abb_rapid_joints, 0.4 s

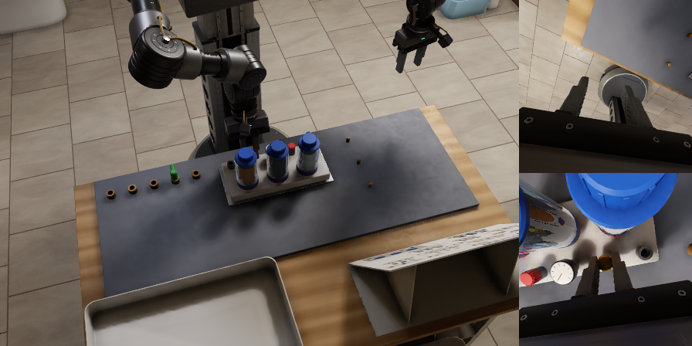R joints 89 12 -120 113 -67 -30 16, 475 -128 76, 32 -4 -95, -10 -99 0, 19. L joints 114 51 -124 121 -70 5 -18, 442 356 210, 0 0 -100, 10 -99 0, 50. Torso joints 849. Base. Camera 1322 -401 1200, -56 19 -81, 36 93 -3
T_ROB_R: MoveAbsJ [89.3,12.2,-120.5,113.1,-67.0,-30.1,15.8], vmax, fine, tool0;
T_ROB_R: g_MoveTo 19.5;
T_ROB_L: MoveAbsJ [114.1,50.9,-124.2,120.9,-69.6,5.3,-17.7], vmax, fine, tool0;
T_ROB_L: g_MoveTo 50.0;
Set_torso [848.5];
Set_base [0.0,0.0,0.0];

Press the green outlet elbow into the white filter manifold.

T_ROB_R: MoveAbsJ [89.2,12.2,-120.4,113.0,-66.9,-30.1,15.6], vmax, fine, tool0;
T_ROB_R: g_MoveTo 34.5;
T_ROB_L: MoveAbsJ [114.0,50.9,-124.3,120.9,-69.5,5.2,-17.7], vmax, fine, tool0;
Set_base [-0.2,0.0,0.0];
